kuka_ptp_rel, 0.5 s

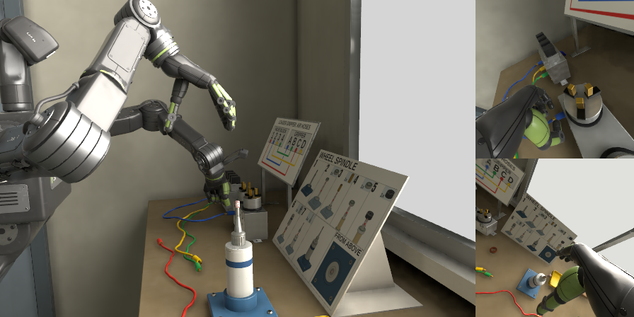R joints 99 56 -50 112 -99 111 -131, 431 -264 368, 0 0 -100, 100 0 0, 96, tips 15 -12 123, 21 106 124, 4 106 125, -13 107 122, -28 104 102. L joints 101 23 -120 86 -104 89 -20, 561 197 59, 25 -7 -97, 0 -100 8, 13, tips 17 -27 106, 17 -67 108, 6 -44 73, -10 -39 63, -21 -39 58. Torso joints 416. Base. Camera 352 -1050 418, 19 97 -15, 98 -20 -3

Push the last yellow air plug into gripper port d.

R: PTP_REL {A1 -0.04, A2 -0.06, A3 -0.06, A4 -0.13, A5 -0.09, A6 -0.05, A7 -0.08}
L: PTP_REL {A1 2.69, A2 -0.02, A3 1.75, A4 15.50, A5 -3.98, A6 -3.01, A7 -3.48}
L: GRIP(13.4)
L: SET_middle({middle_x 0.0, middle_y 0.6, middle_z 1.3})
L: SET_ring({ring_x 0.1, ring_y -1.2, ring_z 1.9})
